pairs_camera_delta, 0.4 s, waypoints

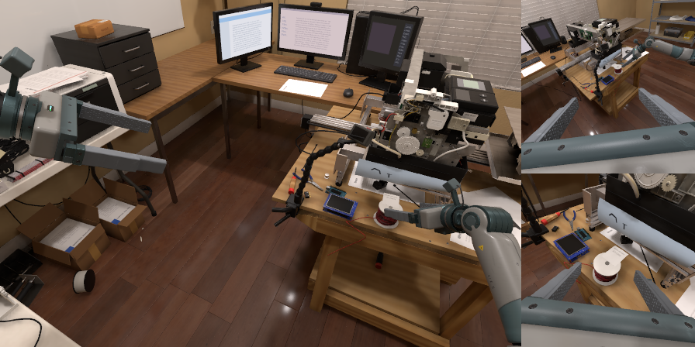R 449 112 871, -16 2 99, 98 -13 17, 112. L -204 -54 518, 76 15 63, 45 59 -67, 128. Head -18 39. Camera 747, 0 -77 -63

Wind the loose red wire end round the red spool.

R: position x=-14 y=+4 z=+75 rotation rx=-0.3 ry=+1.4 rz=+0.8 | L: position x=+0 y=+0 z=+0 rotation rx=+0.1 ry=+0.1 rz=+0.0 | head pan=-0.1 tilt=+0.0
